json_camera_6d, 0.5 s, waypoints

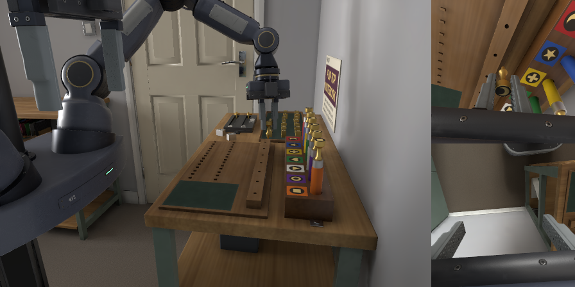R -141 -61 337, 3 95 32, 22 -31 92, 110. L 147 -50 840, 5 100 8, 100 -5 6, 19. Base. Camera 1136, -3 -95 -32
{"right": {"position": [-0.141, -0.061, 0.337], "rotation": [-0.976, -0.042, 0.214, 0.216, -0.314, 0.924], "gripper": 0.110}, "left": {"position": [0.147, -0.050, 0.840], "rotation": [-0.061, -0.079, 0.995, 0.997, -0.051, 0.058], "gripper": 0.019}, "base": [0.000, 0.000, 0.000]}

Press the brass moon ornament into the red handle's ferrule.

{"right": {"position": [-0.141, -0.061, 0.336], "rotation": [-0.976, -0.042, 0.214, 0.216, -0.314, 0.924], "gripper": 0.110}, "left": {"position": [0.196, -0.099, 0.855], "rotation": [-0.575, -0.003, 0.818, 0.800, -0.210, 0.562], "gripper": 0.010}, "base": [-0.001, 0.000, 0.000]}
